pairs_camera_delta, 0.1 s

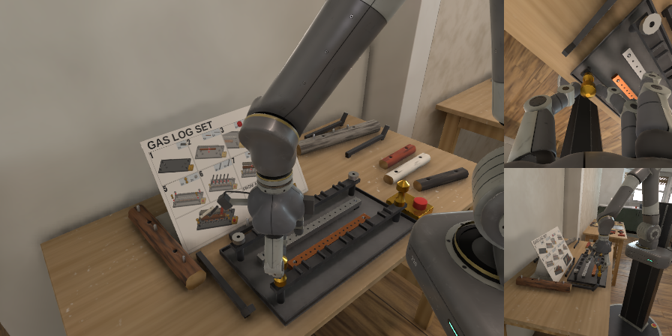R 52 176 670, 8 85 52, 19 -53 83, 23, tips 0 -24 175, 30 103 174, 0 23 178, -30 95 177. Base. Camera 644, -6 -84 -54

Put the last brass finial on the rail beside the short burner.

position x=+2 y=+1 z=+1 rotation rx=+1.3 ry=+22.1 rz=+13.8 grip=-15 thumb thumb_x=+0 thumb_y=+14 thumb_z=-5 index index_x=+0 index_y=+5 index_z=-4 middle middle_x=+0 middle_y=-23 middle_z=-9 ring ring_x=+0 ring_y=+0 ring_z=+0 | base forward=+0 left=+0 turn_left=+0.0
